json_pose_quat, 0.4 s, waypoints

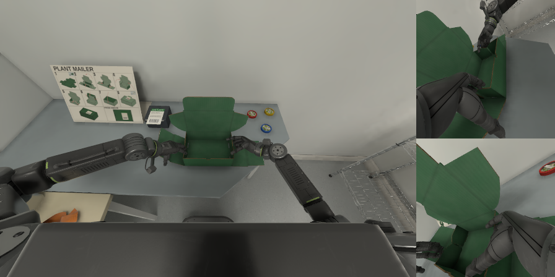R 458 -102 83, -15 97 -19, 96 10 -27, 57, tips 13 -11 103, 14 81 105, 5 36 62, -8 34 55, -18 33 50. L 390 145 83, 0 -1 -100, -58 81 -1, 81, tips 12 10 103, 17 -89 104, 4 -90 105, -10 -90 102, -23 -88 86. Base. Head 0 56. Camera 120 1 637, 56 0 -83, 0 -100 0
{"right": {"position": [0.458, -0.102, 0.083], "rotation": [0.537, -0.578, -0.509, -0.342], "gripper": 0.057, "thumb": [0.013, -0.011, 0.103], "index": [0.014, 0.081, 0.105], "middle": [0.005, 0.036, 0.062], "ring": [-0.008, 0.034, 0.055], "little": [-0.018, 0.033, 0.050]}, "left": {"position": [0.390, 0.145, 0.083], "rotation": [0.000, 0.305, -0.952, 0.005], "gripper": 0.081, "thumb": [0.012, 0.010, 0.103], "index": [0.017, -0.089, 0.104], "middle": [0.004, -0.090, 0.105], "ring": [-0.010, -0.090, 0.102], "little": [-0.023, -0.088, 0.086]}, "base": [0.000, 0.000, 0.000], "head": [0.001, 0.977]}

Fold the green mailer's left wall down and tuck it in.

{"right": {"position": [0.455, -0.101, 0.065], "rotation": [0.496, -0.537, -0.552, -0.401], "gripper": 0.060, "thumb": [0.013, -0.010, 0.103], "index": [0.009, 0.088, 0.103], "ring": [-0.009, 0.034, 0.055]}, "left": {"position": [0.394, 0.145, 0.080], "rotation": [0.001, 0.306, -0.952, 0.002], "thumb": [0.013, 0.011, 0.103], "middle": [0.004, -0.088, 0.106]}}
